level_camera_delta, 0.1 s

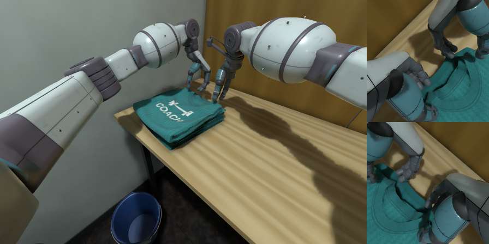R 157 327 617, -29 92 -27, 42 38 82, 50, tips 22 23 153, 30 93 155, 6 93 154. L 62 329 717, -29 92 -27, -87 -37 -31, 50, tips 21 -23 153, 30 -93 154, 6 -93 154. Base. Head 31 38. Camera 441, 0 61 79, 100 0 0

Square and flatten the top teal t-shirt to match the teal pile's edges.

R501501501500500501501t500500500i500500500m500500500 L500501499500500500500t500500500i500500500m500500500 B500500500 E500500
